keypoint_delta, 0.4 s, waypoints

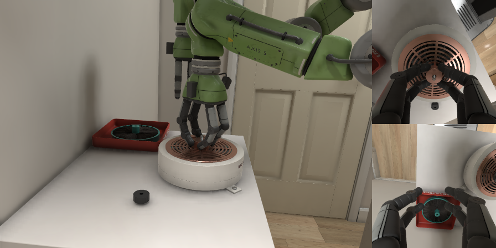R 1 155 820, 0 100 0, 3 0 -100, 44, tips 19 -30 147, 18 30 147, -18 30 147, -18 -30 146. L 44 223 609, 0 100 0, 73 0 -68, 13, tips 19 14 145, 18 -15 145, -18 -14 145, -18 14 145. Base. Camera 298, 1 29 96, 100 -5 0

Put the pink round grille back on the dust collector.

R501500500499499504500499495t500500500i500500500m500499499r500500500 L500500500526500476473500524t499518501i500480501m500484501r500515502 B500500500
